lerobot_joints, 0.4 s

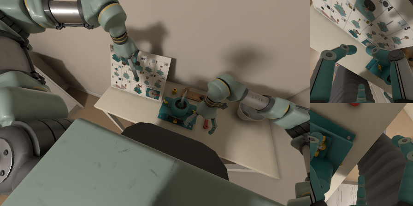R joints 70 31 -83 116 -134 119 40, 364 -112 117, -23 -1 -97, -97 -7 24, 132, tips 0 -82 144, 61 35 147, -61 35 147. L joints 118 60 -109 124 -124 98 14, 473 304 299, 31 6 -95, 90 -35 27, 78, tips 0 19 146, 17 -10 147, -90 -52 134. Torso joints 480. Base. Camera 96 27 641, 49 20 -85, 37 -93 0
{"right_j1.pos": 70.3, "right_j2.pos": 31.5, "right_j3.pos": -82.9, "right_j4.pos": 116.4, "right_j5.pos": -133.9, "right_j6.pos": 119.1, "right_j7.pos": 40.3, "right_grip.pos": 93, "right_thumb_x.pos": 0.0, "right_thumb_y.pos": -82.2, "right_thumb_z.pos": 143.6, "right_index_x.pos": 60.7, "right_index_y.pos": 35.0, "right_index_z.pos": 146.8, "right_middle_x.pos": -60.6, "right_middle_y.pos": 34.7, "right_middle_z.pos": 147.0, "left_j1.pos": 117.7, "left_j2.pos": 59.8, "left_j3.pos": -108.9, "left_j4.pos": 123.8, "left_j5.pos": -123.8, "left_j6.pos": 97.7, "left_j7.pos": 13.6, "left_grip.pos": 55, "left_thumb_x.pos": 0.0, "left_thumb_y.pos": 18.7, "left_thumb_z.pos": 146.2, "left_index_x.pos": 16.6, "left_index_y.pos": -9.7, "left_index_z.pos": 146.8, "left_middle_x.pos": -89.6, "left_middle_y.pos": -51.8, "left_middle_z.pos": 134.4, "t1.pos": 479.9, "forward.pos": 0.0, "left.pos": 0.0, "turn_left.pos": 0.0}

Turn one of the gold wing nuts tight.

{"right_j1.pos": 69.6, "right_j2.pos": 31.6, "right_j3.pos": -82.9, "right_j4.pos": 118.5, "right_j5.pos": -133.2, "right_j6.pos": 119.7, "right_j7.pos": 41.4, "right_grip.pos": 82, "right_thumb_x.pos": 0.0, "right_thumb_y.pos": -43.7, "right_thumb_z.pos": 147.3, "right_index_x.pos": 61.3, "right_index_y.pos": 35.2, "right_index_z.pos": 146.9, "right_middle_x.pos": -61.0, "right_middle_y.pos": 34.8, "right_middle_z.pos": 147.0, "left_j1.pos": 118.0, "left_j2.pos": 60.2, "left_j3.pos": -108.8, "left_j4.pos": 124.5, "left_j5.pos": -123.9, "left_j6.pos": 98.0, "left_j7.pos": 13.9, "left_grip.pos": 55, "left_thumb_x.pos": 0.0, "left_thumb_y.pos": 18.5, "left_thumb_z.pos": 145.8, "left_index_x.pos": 16.9, "left_index_y.pos": -9.6, "left_index_z.pos": 146.8, "left_middle_x.pos": -89.9, "left_middle_y.pos": -52.2, "left_middle_z.pos": 134.1, "t1.pos": 480.0, "forward.pos": -0.1, "left.pos": 0.0, "turn_left.pos": 0.0}
